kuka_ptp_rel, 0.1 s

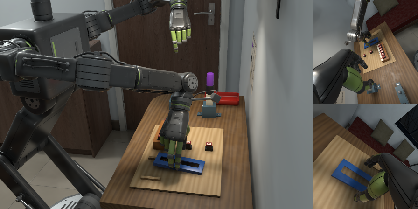R joints 91 6 -114 64 -98 101 -36, 544 -120 48, -4 0 -100, 5 -100 0, 84, tips 15 -3 125, 23 96 125, 7 96 125, -10 40 66, -22 39 59. L joints 108 64 -87 106 119 -73 -26, 427 217 283, 0 1 -100, -34 94 1, 20, tips 15 -22 124, 15 -71 125, 7 -43 74, -10 -40 66, -21 -39 60. Torso joints 407. Base. Camera 807 -883 625, -35 82 -44, 93 37 -5

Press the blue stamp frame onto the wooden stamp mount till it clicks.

R: PTP_REL {A1 -0.33, A2 -0.22, A3 -0.10, A4 -0.36, A5 -0.13, A6 -0.21, A7 0.00}
R: GRIP(76.1)
R: SET_thumb({thumb_x 0.0, thumb_y 1.2, thumb_z -0.1})
R: SET_index({index_x 0.0, index_y -2.9, index_z -0.1})
R: SET_middle({middle_x 0.0, middle_y -2.2, middle_z 0.0})
